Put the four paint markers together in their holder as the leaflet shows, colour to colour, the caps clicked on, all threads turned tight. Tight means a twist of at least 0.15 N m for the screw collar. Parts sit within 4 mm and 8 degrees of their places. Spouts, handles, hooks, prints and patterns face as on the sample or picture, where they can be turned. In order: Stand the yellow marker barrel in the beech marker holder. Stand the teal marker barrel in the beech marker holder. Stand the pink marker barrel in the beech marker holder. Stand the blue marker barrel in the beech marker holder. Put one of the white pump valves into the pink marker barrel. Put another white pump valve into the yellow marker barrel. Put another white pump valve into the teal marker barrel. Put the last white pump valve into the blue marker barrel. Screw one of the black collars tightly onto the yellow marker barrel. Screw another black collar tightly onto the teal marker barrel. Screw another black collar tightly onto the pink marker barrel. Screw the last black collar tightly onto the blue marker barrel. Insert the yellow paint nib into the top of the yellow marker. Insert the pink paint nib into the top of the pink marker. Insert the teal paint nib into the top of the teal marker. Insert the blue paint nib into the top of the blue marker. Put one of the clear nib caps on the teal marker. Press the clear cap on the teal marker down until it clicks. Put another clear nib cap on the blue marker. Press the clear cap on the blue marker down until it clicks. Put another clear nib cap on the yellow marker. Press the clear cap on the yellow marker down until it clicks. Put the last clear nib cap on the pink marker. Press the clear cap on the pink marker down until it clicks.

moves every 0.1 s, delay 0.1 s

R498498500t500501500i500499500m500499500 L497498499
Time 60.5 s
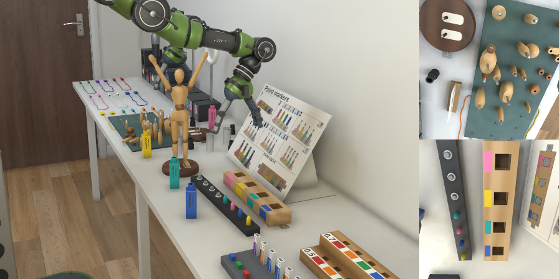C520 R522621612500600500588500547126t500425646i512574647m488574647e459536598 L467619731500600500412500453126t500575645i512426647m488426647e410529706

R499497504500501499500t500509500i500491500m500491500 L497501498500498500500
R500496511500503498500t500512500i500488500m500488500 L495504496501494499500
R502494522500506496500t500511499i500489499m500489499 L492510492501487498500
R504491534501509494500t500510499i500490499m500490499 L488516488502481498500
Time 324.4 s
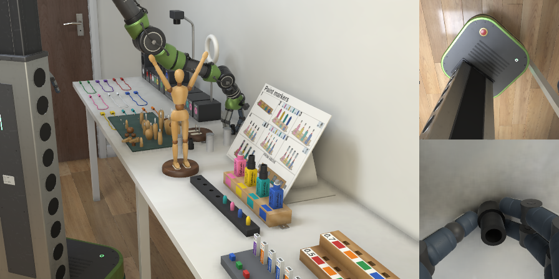C520 R527670749495600496423494437018t500482645i512518646m488517647e446572709 L326633758500600500596500527126t500575645i512426647m488426647e279566673

Rt500512495i500491497m500490496
Rt500512495i500491497m500489496
hold
Rm500488496
Rt500512496i500491497
hold
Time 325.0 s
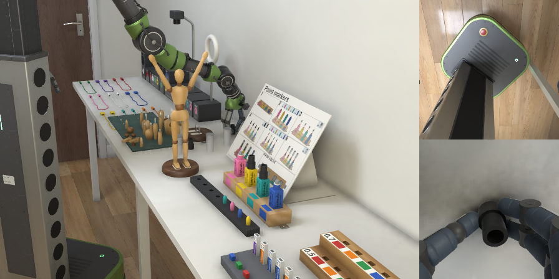C520 R527670749495600496423494437016t500484644i512516646m488517646e446572709 L326633758500600500596500527126t500575645i512426647m488426647e279566673

Ri500490497
R498496500500498500500t500513495
R498490500500496500500
R497484500499491500500
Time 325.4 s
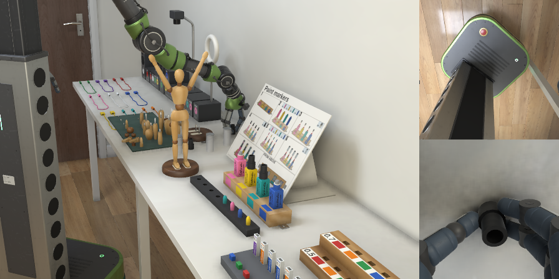C520 R527670749495600496423494436015t500484645i512516646m488516646e446573709 L326633758500600500596500527126t500575645i512426647m488426647e279566673

R496481500499484500500
R494482500500477500500
R493482501501471500500
R493484501501467499500
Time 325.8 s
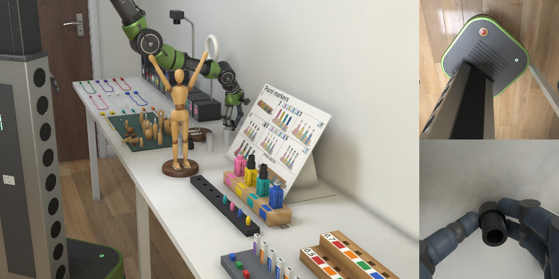C520 R526665749496600495433493426015t500484645i512516646m488516646e444574707 L326633758500600500596500527126t500575645i512426647m488426647e279566673

R492486502501465499500
R492487502501465499500
R492488502501465499500
R493489502501465499500
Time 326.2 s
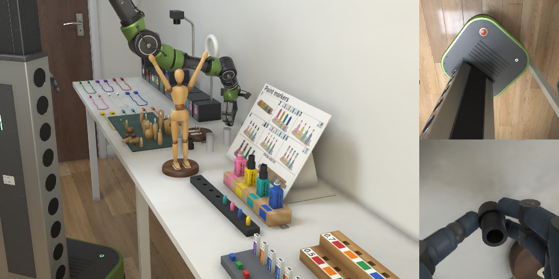C520 R523660750499600494470494405015t500484645i512516646m488516646e443575706 L326633758500600500596500527126t500575645i512426647m488426647e279566673

R493490502501464499500
R493491501500464499500
R493492501500464499500
R494492502500465499500
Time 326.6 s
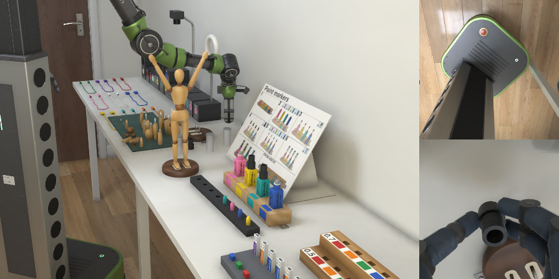C520 R521658751502600495504495400015t500484645i512516646m488516646e444574706 L326633758500600500596500527126t500575645i512426647m488426647e279566673

R495492502500465500500
R495492502500465500500
R495492502500465499500
R495491502500465499500
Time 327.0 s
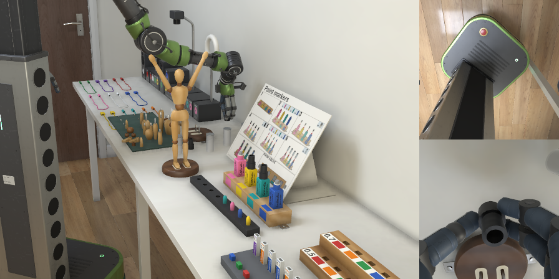C520 R520656751505600497542495409015t500484645i512516646m488516646e448572707 L326633758500600500596500527126t500575645i512426647m488426647e279566673

R495492502499465499500
R496491503499465498500
R496492503499465498500
R497492503499465498500
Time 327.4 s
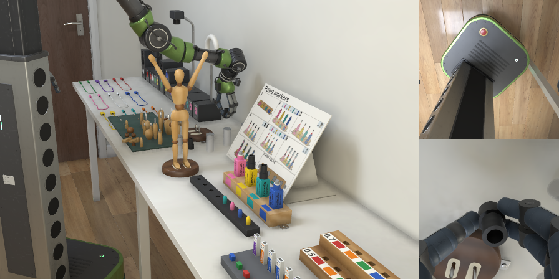C520 R519653752508600499577493436015t500484645i512516646m488516646e452568710 L326633758500600500596500527126t500575645i512426647m488426647e279566673

R496492502499465498500
R497492502499465498500
R497492503499465497500
R498492503499465497500
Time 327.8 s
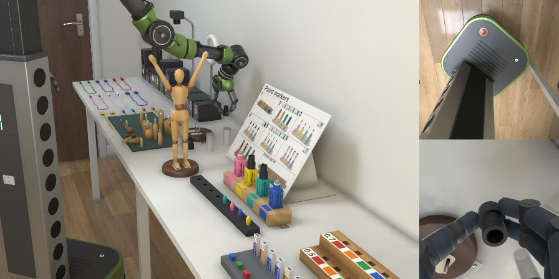C520 R518651753511599502595490471015t500484645i512516646m488516646e455566713 L326633758500600500596500527126t500575645i512426647m488426647e279566673

R499492503499465497500
R500492504498465497500
R501492505498465497500
R502492505498466497500
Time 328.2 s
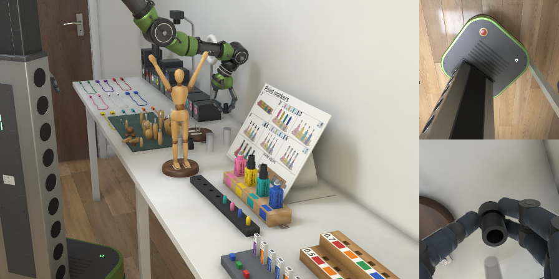C520 R518649755513599505599487505015t500484645i512516646m488516646e455565716 L326633758500600500596500527126t500575645i512426647m488426647e279566673

R502491505499466497500
R503490505499465498500
R504489505499465498500
R505488505498465498500
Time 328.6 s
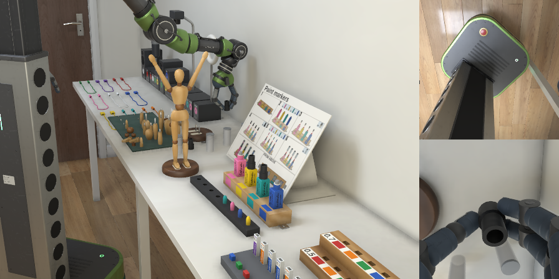C520 R520646757513599509587484547015t500484645i512516646m488516646e456563719 L326633758500600500596500527126t500575645i512426647m488426647e279566673

R504487505498465498500
R504485505498465499500
R503482505498465499500
R503479505498465500500
